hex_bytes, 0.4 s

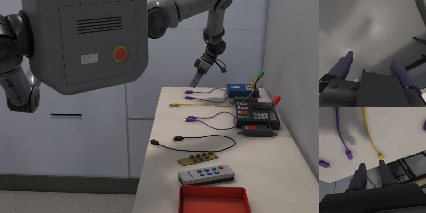R 153 539 1750, -50 86 -8, -13 -17 -98, 33. L -482 516 1585, 0 100 0, 81 0 59, 94. Base. Camera 1416, 0 35 94, 100 1 0

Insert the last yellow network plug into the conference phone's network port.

5CF9A8AEB7EB707498A6A800800800800800800000800800800
